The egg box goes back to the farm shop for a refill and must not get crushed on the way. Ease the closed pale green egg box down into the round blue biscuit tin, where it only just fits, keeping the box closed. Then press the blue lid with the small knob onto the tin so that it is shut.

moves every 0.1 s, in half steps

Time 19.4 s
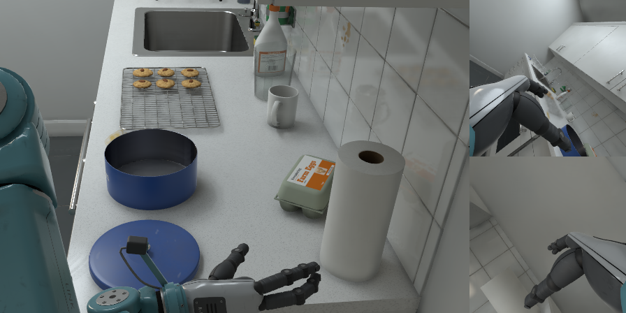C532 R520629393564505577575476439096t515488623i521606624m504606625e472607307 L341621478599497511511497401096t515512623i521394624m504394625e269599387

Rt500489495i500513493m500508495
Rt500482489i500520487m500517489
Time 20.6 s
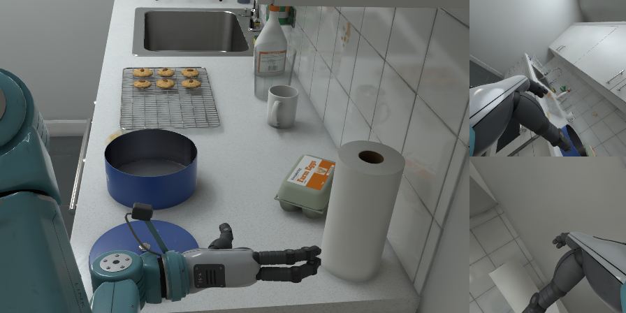C532 R518628407562518576578479442096t515470612i521623613m504623614e474614313 L341621477599497511511497401096t515512623i521394624m504394625e269599387

R487490624477494528500t500506503i500495503m500497501e540564604
R487490627476494527500t500501501i500499501m500500501e535564622
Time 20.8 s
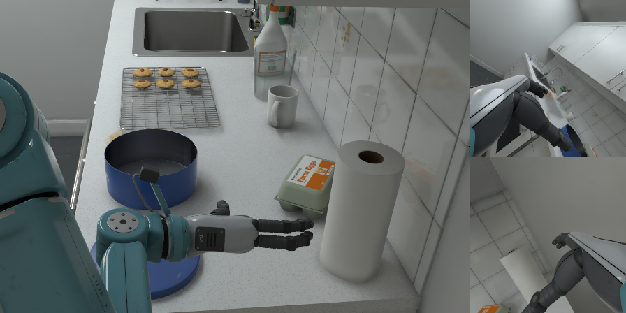C532 R517628420558530576581482445096t515472613i521621614m504622614e478621324 L341621478599497511511497401096t515512623i521394624m504394625e269600387

R486490625476494527500t500502501i500498501m500498501e529556637
R487492624476494527500t500497498i500502499m500501500e516548648
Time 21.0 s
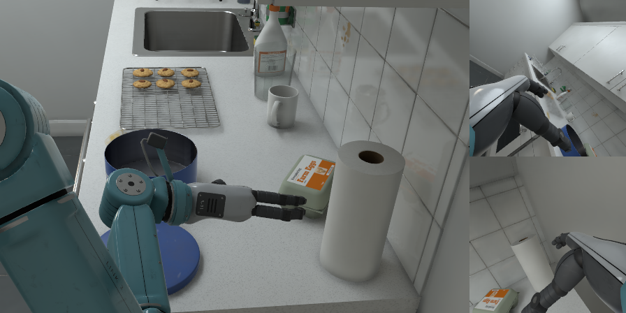C532 R516627433553542574584486448096t515472613i521620614m504622615e481627339 L341621478599497511511497401096t515512623i521394624m504394625e269599387

R489490625476494527500t500499499e479550657
R491490625476494527500m500501500e438548666
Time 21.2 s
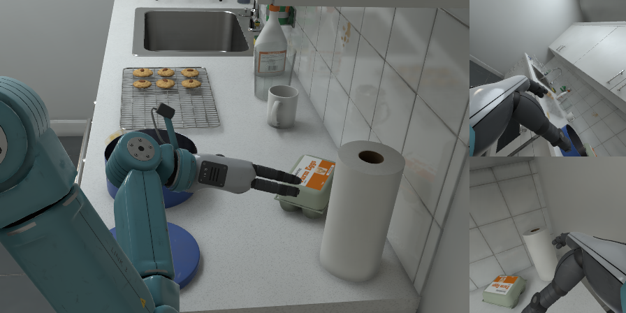C532 R515627447547553570586489450096t515471613i521622614m504623615e480632355 L341621478599497511511497401096t515512623i521394624m504394625e269600387

R503490624476494529500e423528670
R522494621476494529500e425500670
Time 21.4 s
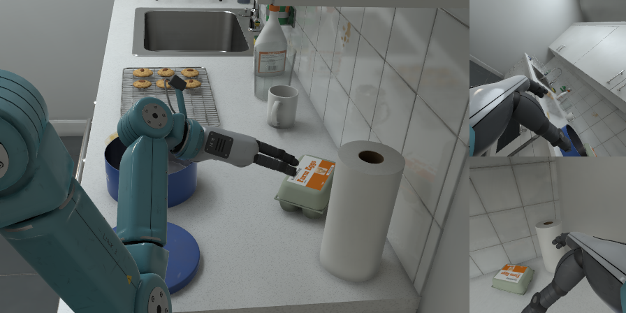C532 R515626460539564566588495453096t515471613i521622613m504623615e472636374 L341621478599497511511497401096t515512623i521394624m504394625e269600387

R554498609476494529500e443472660
R581502596474494528500e474448644
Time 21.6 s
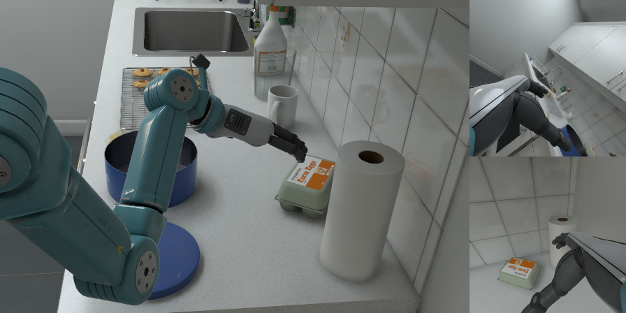C532 R522626471530574560589500455096t515471613i521622613m504623615e466633391 L341621478599497511511497401096t515512623i521394624m504394625e269599387

R596504585476494527500e503424630
R598506579477496525500e522406618
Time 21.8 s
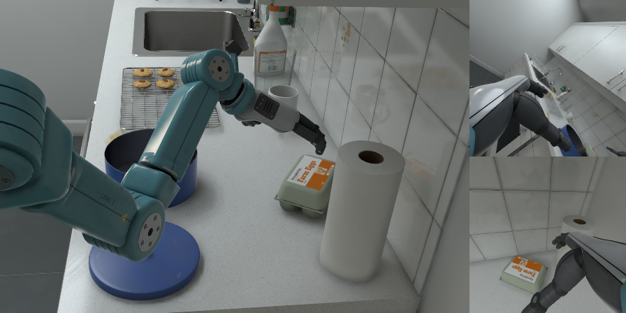C532 R532627480521582554590505457096t515471613i521622613m504623615e466625406 L341621478599497511511497401096t515512623i521394624m504394625e269599387

R588506567481496523500e533400595
R576506556484498518500e537398575
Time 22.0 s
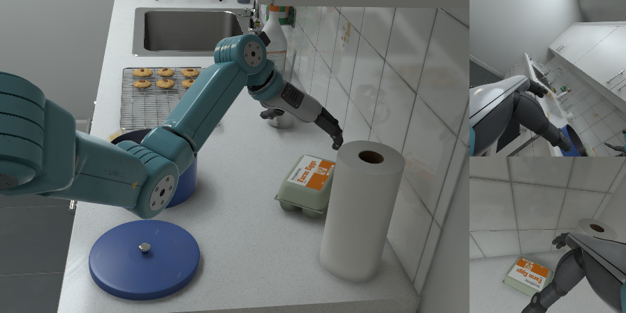C532 R540628487513587548590510458096t515471613i521622613m504623615e470614417 L341621478599497511511496401096t515512623i521394624m504394625e269600387

R566504549486498515500e546392556
R554504541489498512500
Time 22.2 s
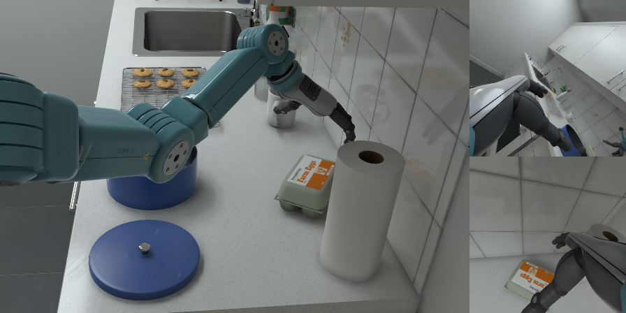C532 R546628492507590544590514458096t515471613i521622613m504623615e475602423 L341621478599497511511497401096t515512623i521394624m504394625e269600387

R542504528492498509500
R523504513
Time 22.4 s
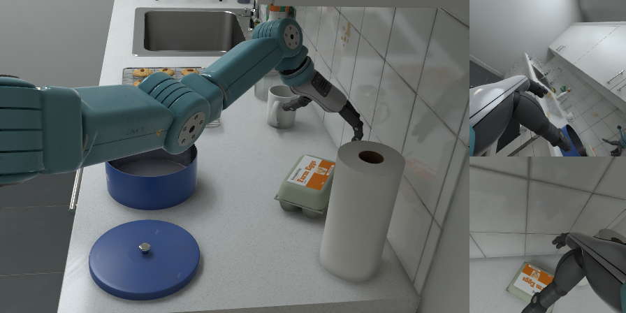C532 R550628494504591541590515458096t515471613i521622613m504623615e480591426 L341621478599497511511497401096t515512623i521394624m504394625e269600387

R509504502
hold
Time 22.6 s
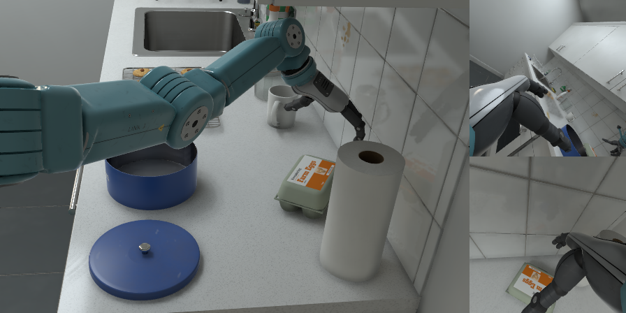C532 R550628494504591541590515458096t515471613i521622613m504623615e481589426 L341621478599497511511497401096t515512623i521394624m504394625e269600387

hold
hold
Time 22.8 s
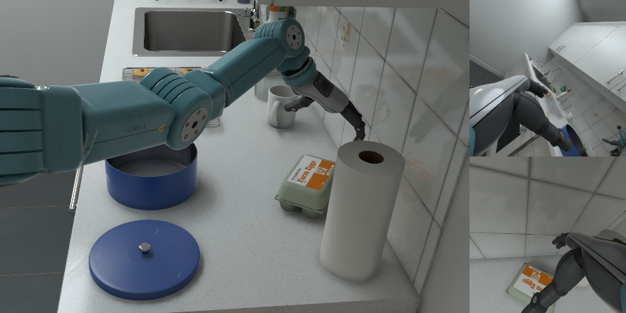C532 R550629494504591542590515458096t515471613i521622613m504623615e481589426 L341621478599497511511497401096t515512623i521394624m504394625e269600387

hold
R500506500 L500506500
R500520500e489514509 L500522500e499520501
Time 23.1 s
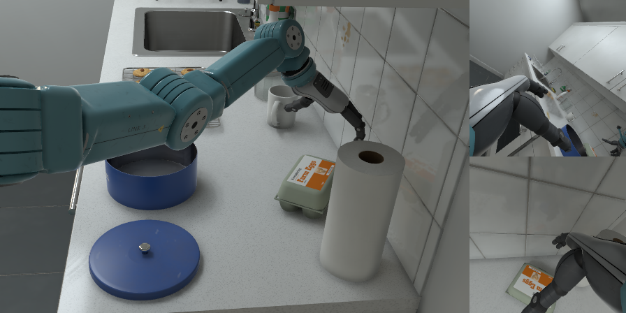C532 R550629494505591542590515458096t515471613i521622613m504623615e481590426 L341621478599497511511497401096t515512623i521394624m504394625e270600387

R500538500e484532515 L500538500e499536501
R497552503497500500500e484542515 L499552501e500546503
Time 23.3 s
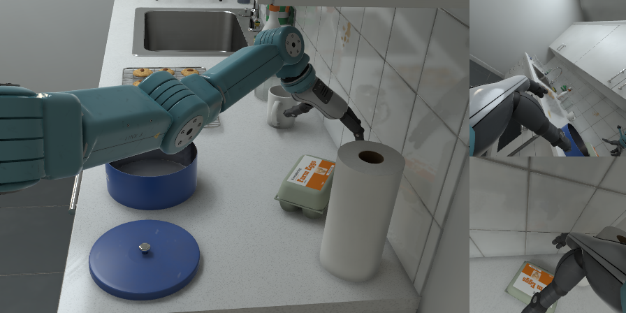C532 R550633494504591542590515458096t515471613i521622613m504623615e480593428 L341626477599497511511496401096t515512623i521394624m504394625e270603387

R499548501e487544515 L499548501e497544503
R500544500e485546513 L500544500e494544503
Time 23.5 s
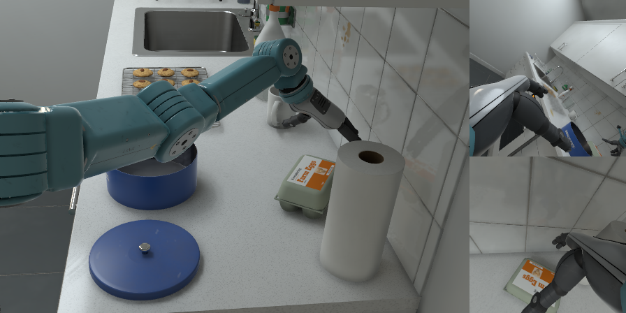C532 R550639494504591541590514458096t515471613i521622613m504623615e478598429 L341631478599497511511496401096t515512623i521394624m504394625e269608387

R501542499e486548512 L500540500e494542503
R500542500e485548513 L500540500e496542502
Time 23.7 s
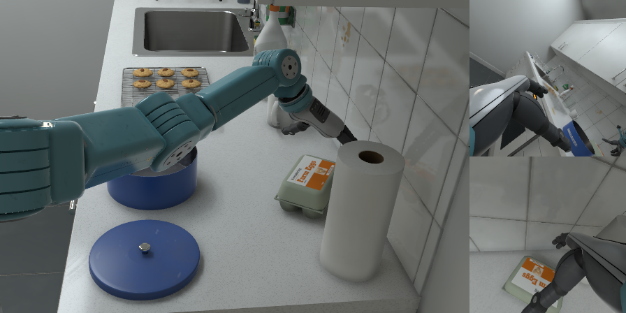C532 R550643494504591541590514458096t515471613i521622613m504623615e477603430 L341636478599497511511497401096t515512623i521394624m504394625e269613388

R500538500e484544515 L500538500e493542502
R500526500e481538518 L500526500e490536499
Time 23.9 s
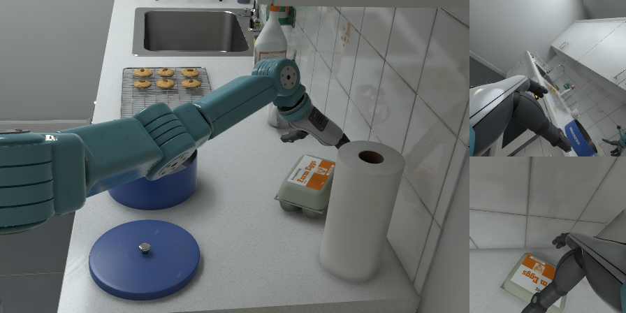C532 R550648494504591541590514458096t515471613i521622613m504623615e475608432 L341640478599497511511496401096t515512623i521394624m504394625e268618388

Re486516512
R500500500501500501500
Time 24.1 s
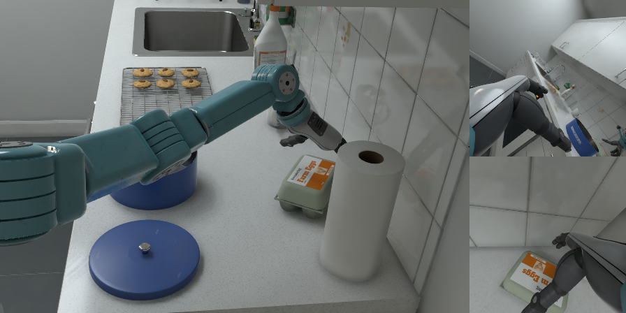C532 R550649494504591541590514458096t515471613i521622613m504623615e473610434 L341641478599497511511496401096t515512623i521394624m504394625e267620388

hold
hold
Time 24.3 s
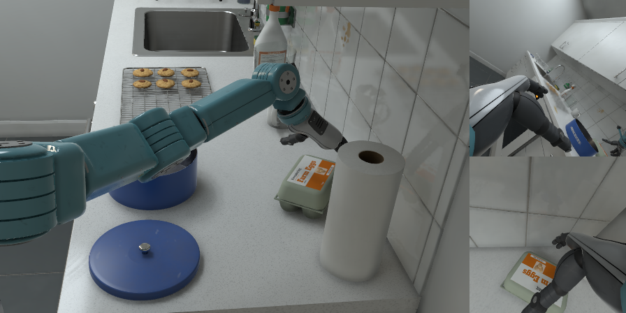C532 R550648494504591541590515458096t515471613i521622613m504623615e473609434 L341641477599497511511497401096t515512623i521394624m504394625e267620388

hold
R496518502 L500502500
